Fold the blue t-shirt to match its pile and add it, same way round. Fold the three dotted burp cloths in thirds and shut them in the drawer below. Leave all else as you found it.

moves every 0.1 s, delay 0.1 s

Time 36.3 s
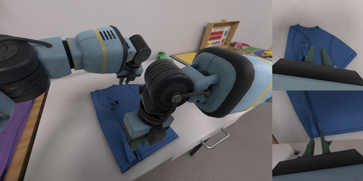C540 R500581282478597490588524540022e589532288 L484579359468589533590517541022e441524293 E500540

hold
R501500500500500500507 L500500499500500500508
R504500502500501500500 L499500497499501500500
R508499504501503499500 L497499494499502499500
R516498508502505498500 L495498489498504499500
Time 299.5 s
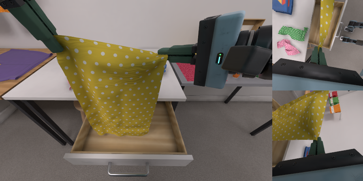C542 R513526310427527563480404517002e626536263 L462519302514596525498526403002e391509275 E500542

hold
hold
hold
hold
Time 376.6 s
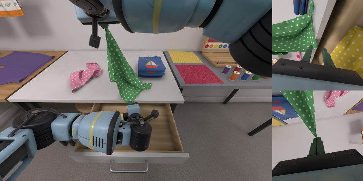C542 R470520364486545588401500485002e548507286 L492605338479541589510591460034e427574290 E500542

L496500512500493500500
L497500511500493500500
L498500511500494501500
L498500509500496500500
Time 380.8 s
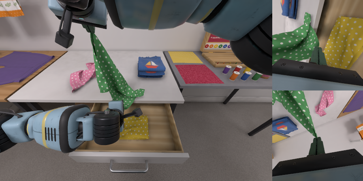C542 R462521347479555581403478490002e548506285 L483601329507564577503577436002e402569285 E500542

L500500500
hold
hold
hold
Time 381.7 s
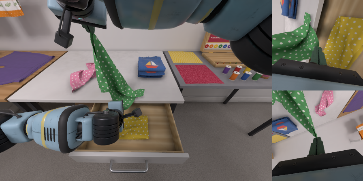C542 R462521347479555580403477490002e547507285 L483601329507564577503577436002e402569285 E500542

R496506515496500506500
R495510520495500508500
R494512523494500509500
R494515524493500510500
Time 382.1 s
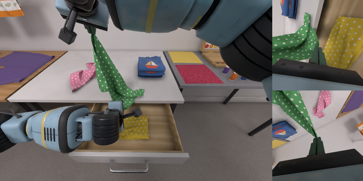C542 R460524355473559576406468492002e545512287 L483601329507564577503577436002e402569285 E500542

R495516523493500510500
R495517521493500510500
R494518519493500510500
R494520517493500510500
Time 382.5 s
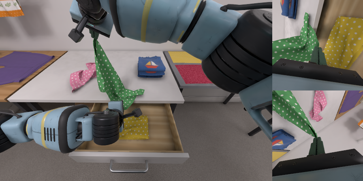C542 R458532364464562570412453497002e541520289 L483601329507564577503577436002e402569285 E500542

R494521514493500510500e496513502
R495521511493501510500
R495522509493501510500
R495524507493500510500
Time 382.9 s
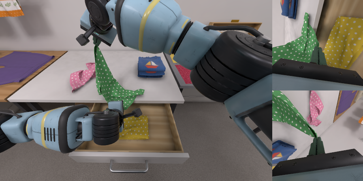C542 R455541370455563563420440503002e539527290 L483601329507564577503577436002e402569285 E500542

R495525506493500510500
R495528505493500510500
R495530504494500510500
R495532505493500510500
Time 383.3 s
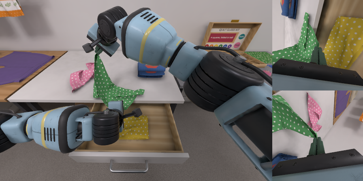C542 R453553373445562556430429510002e540536292 L483601329507564577503577436002e402569285 E500542

R495533504493500510500
R495536503493500510500
R496537502493500510500
R496538501493500509500
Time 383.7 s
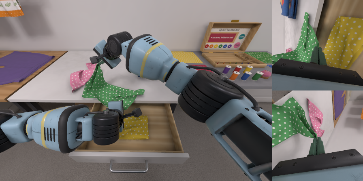C542 R451568374436559550442421518002e539548292 L483601329507564577504577436002e402569285 E500542

R496537501494501509500
R496533501495501508500
R498527501496500506500
R498518500497500504500
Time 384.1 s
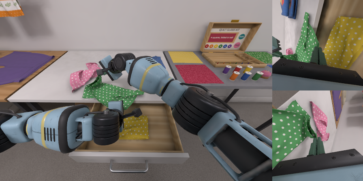C542 R449583375429554545452416526002e537557290 L483601329507564577503577436002e402569285 E500542

R499511500498500502500
R499505500499500501500
hold
hold
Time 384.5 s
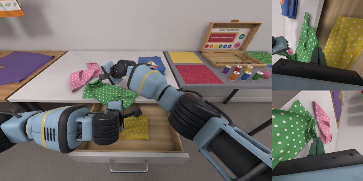C542 R449588375427553544455415528002e536559289 L483601329507564577503577436002e402569285 E500542

hold
hold
R500500500500500500528
hold
hold
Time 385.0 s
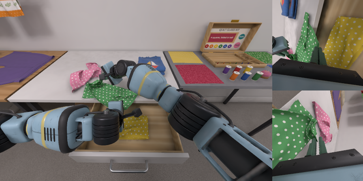C542 R449588375427553544455415528024e536559289 L483601329507564577503577436002e402569285 E500542

hold
hold
hold
hold
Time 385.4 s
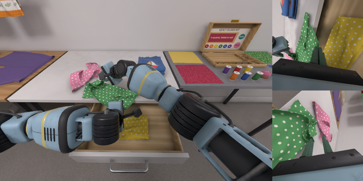C542 R449588375427553544455415528030e536559289 L483601329507564577503577436002e402569285 E500542

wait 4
R503496498
R506492496e518499505
R511486494e526497508
R515482491499500500500e531496508
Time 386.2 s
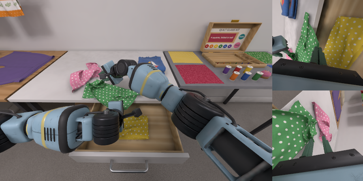C542 R450585373428553544455415528030e543558291 L483601329507564577504577436002e402569285 E500542

R519485491496503500500
R522489493494506499500
R522493495491508498500
R522495496489509498500
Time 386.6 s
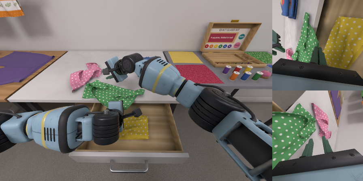C542 R459579370431557545456418536030e555556294 L483601329507564577503577436002e402569285 E500542

R521497496489510498500
R521497497489510498500
R520497497488510498500
R520498497488510497500
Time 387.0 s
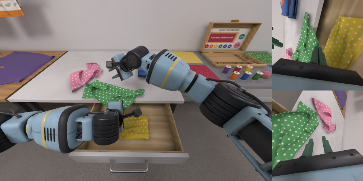C542 R467578369439565545460425553030e560553294 L483601329507564577503577436002e402569285 E500542

R519499497489510497500
R520500498489510498500
R520501498489510498500e506490501
R519500498489510498500
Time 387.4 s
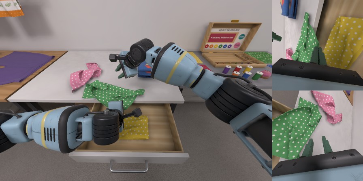C542 R477577367449576541469439573030e563549295 L483601329507564577503577436002e402569285 E500542

R519500498489510497500
R520502499489510497500
R519503499489511498500
R519505499488511498500
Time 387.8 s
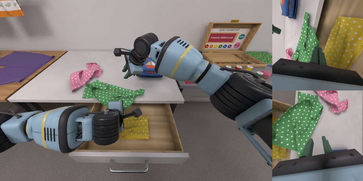C542 R485578367457583536478452585030e564547295 L483601329507564577504577436002e402569285 E500542

R519507499489510498500
R519509498489510498500
R519511498489510497500
R519513498489510497500
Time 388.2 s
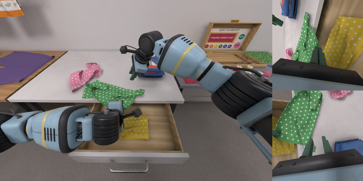C542 R495581366466590526494470595030e565546295 L483601329507564577503577436002e402569285 E500542

R518514498489510498500
R518515499489510498500
R518515499489510498500
R517515499489510498500
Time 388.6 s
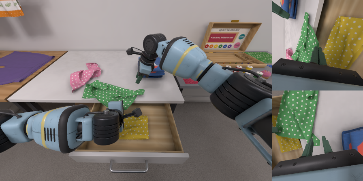C542 R503587365472595515508486599030e563547295 L483601329507564577503577436002e402569285 E500542

R514514499491508498500
R510511500493506498500
R507508500495505498500
R505504500497503499500
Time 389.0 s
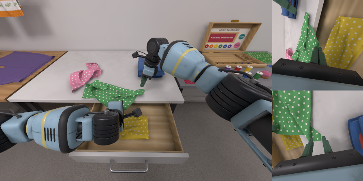C542 R508593365476597506519499598030e560547295 L483601329507564577503577436002e402569285 E500542

R502502500
hold
hold
R500500500
